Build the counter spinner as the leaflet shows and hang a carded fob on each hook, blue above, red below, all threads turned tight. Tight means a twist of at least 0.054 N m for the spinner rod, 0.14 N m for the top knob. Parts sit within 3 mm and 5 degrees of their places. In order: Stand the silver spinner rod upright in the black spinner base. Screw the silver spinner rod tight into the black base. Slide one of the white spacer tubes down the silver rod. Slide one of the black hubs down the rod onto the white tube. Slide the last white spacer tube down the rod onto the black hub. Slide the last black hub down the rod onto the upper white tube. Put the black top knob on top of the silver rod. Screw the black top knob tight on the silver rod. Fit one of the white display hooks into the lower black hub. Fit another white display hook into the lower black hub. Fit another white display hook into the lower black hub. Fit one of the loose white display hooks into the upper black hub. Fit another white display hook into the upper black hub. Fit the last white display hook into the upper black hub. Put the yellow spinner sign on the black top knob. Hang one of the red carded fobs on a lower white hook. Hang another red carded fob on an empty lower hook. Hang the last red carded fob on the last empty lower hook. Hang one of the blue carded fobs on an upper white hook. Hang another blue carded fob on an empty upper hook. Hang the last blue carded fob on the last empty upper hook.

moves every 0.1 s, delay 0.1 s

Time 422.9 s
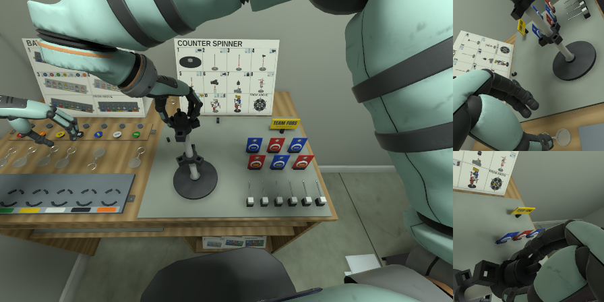C552 R475565325501600499573500569036t513515605i520563605m506564605e528498301 L408574317500600500414500450031t513482605i520439606m506439606e369562245 E490548

R501498499500449501500e536496512
R502499499500450501500
R502499500500450501500
R502499499499449500500
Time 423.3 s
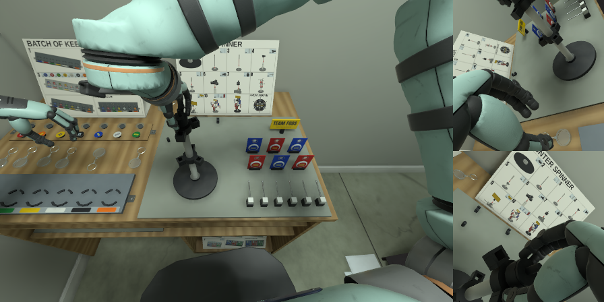C552 R475565325501600500503500600036t513515605i520563605m506564605e545497306 L408574317500600500414500450031t513482605i520439606m506439606e369562245 E490548

R502498499499449500500
R502498500499450501500
R502499500499451501500
R502499500499458501500
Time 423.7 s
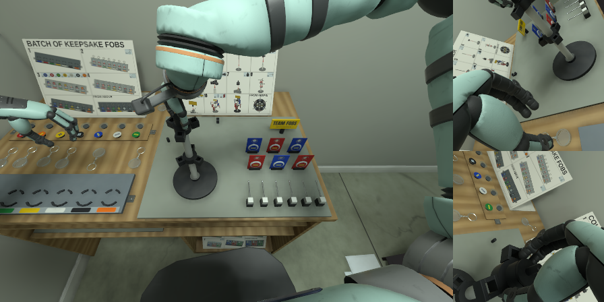C552 R475565324502600501431501573036t513515605i520563605m506564605e563504312 L408574317500600500414500450031t513482605i520439606m506439606e368562245 E490548

R501499501499468501500
R501499501499482501500
hold
hold
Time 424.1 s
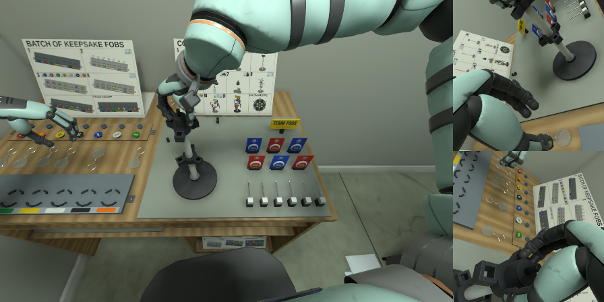C552 R475565325500600500412500548036t513515605i520563605m506564605e569509313 L407574317500600500414500450031t513482605i520439606m506439606e368562245 E490548

R501499499
Rt500504500i500498500m500497500
Rt500506500i500495500m500495500
Rm500495500
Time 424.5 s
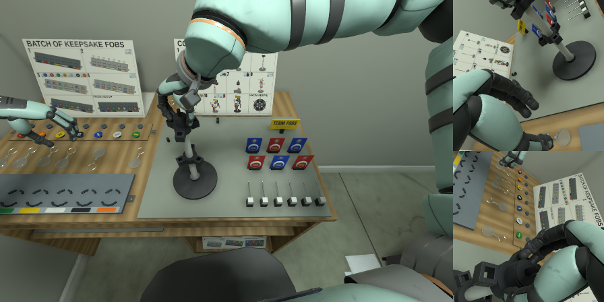C552 R475565325500600500413500549031t513518605i520561605m506561605e569509313 L407574317500600500414500450031t513482605i520439606m506439606e368562245 E490548

Rt500505500i500495500m500495500
Rt500499500i500496500m500495500
Rt500499500i500496500m500495500
Ri500495500m500499500
